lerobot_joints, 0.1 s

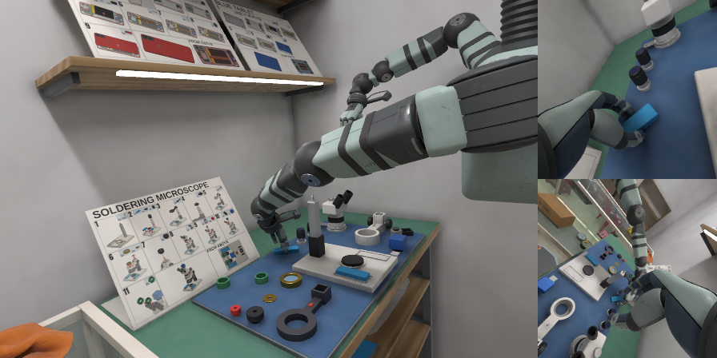R joints 156 35 10 97 -2 -60 -89, 471 -236 345, 0 0 -100, 9 100 0, 27, tips 13 12 104, 13 66 105, 5 36 62, -8 34 55. L joints 80 -4 40 29 3 -35 -54, 628 -25 28, -18 -17 -97, -68 74 0, 30, tips 13 -18 104, 20 -61 105, 5 -60 105, -8 -34 55. Torso joints 779. Base. Camera 41 677 420, 65 -74 -18, -76 -65 -11
{"right_j1.pos": 155.7, "right_j2.pos": 35.5, "right_j3.pos": 9.7, "right_j4.pos": 97.3, "right_j5.pos": -2.0, "right_j6.pos": -60.0, "right_j7.pos": -89.0, "right_grip.pos": 33, "right_thumb_x.pos": 12.6, "right_thumb_y.pos": 11.9, "right_thumb_z.pos": 104.3, "right_index_x.pos": 12.9, "right_index_y.pos": 66.2, "right_index_z.pos": 105.4, "right_middle_x.pos": 5.2, "right_middle_y.pos": 36.3, "right_middle_z.pos": 62.3, "right_ring_x.pos": -8.1, "right_ring_y.pos": 34.0, "right_ring_z.pos": 55.4, "left_j1.pos": 79.7, "left_j2.pos": -3.6, "left_j3.pos": 40.3, "left_j4.pos": 29.3, "left_j5.pos": 2.8, "left_j6.pos": -34.7, "left_j7.pos": -54.3, "left_grip.pos": 37, "left_thumb_x.pos": 13.0, "left_thumb_y.pos": -18.2, "left_thumb_z.pos": 104.3, "left_index_x.pos": 19.9, "left_index_y.pos": -60.7, "left_index_z.pos": 105.2, "left_middle_x.pos": 5.5, "left_middle_y.pos": -60.2, "left_middle_z.pos": 105.3, "left_ring_x.pos": -8.5, "left_ring_y.pos": -33.7, "left_ring_z.pos": 55.2, "t1.pos": 778.9, "forward.pos": 0.0, "left.pos": 0.0, "turn_left.pos": 0.0}

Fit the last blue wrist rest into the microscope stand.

{"right_j1.pos": 155.7, "right_j2.pos": 35.5, "right_j3.pos": 9.7, "right_j4.pos": 97.3, "right_j5.pos": -2.0, "right_j6.pos": -60.0, "right_j7.pos": -89.0, "right_grip.pos": 34, "right_thumb_x.pos": 12.7, "right_thumb_y.pos": 11.9, "right_thumb_z.pos": 104.3, "right_index_x.pos": 12.9, "right_index_y.pos": 66.2, "right_index_z.pos": 105.4, "right_middle_x.pos": 5.2, "right_middle_y.pos": 36.3, "right_middle_z.pos": 62.4, "right_ring_x.pos": -8.1, "right_ring_y.pos": 33.9, "right_ring_z.pos": 55.4, "left_j1.pos": 79.7, "left_j2.pos": -3.6, "left_j3.pos": 40.3, "left_j4.pos": 29.3, "left_j5.pos": 2.8, "left_j6.pos": -34.7, "left_j7.pos": -54.3, "left_grip.pos": 27, "left_thumb_x.pos": 13.0, "left_thumb_y.pos": -21.3, "left_thumb_z.pos": 104.3, "left_index_x.pos": 19.9, "left_index_y.pos": -55.4, "left_index_z.pos": 105.2, "left_middle_x.pos": 5.5, "left_middle_y.pos": -54.4, "left_middle_z.pos": 105.3, "left_ring_x.pos": -8.5, "left_ring_y.pos": -33.7, "left_ring_z.pos": 55.1, "t1.pos": 778.9, "forward.pos": 0.1, "left.pos": 0.0, "turn_left.pos": 0.0}
